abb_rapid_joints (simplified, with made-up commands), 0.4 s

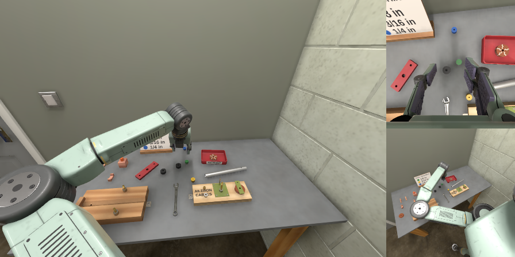R joints -64 103 78 112 94 82 -50, 767 58 125, 42 4 -90, 0 -100 -4, 57. Torso joints 599. Base. Camera 246 0 548, 86 0 -51, 0 -100 0
MoveAbsJ [-64.3,102.7,77.9,112.2,94.4,81.8,-50.2], v10, fine, tool0;
g_MoveTo 57.3;
Set_torso [598.7];
Set_base [0.0,0.0,0.0];

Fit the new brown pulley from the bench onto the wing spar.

MoveAbsJ [-76.3,102.8,77.2,114.5,93.8,83.2,-41.6], v300, fine, tool0;
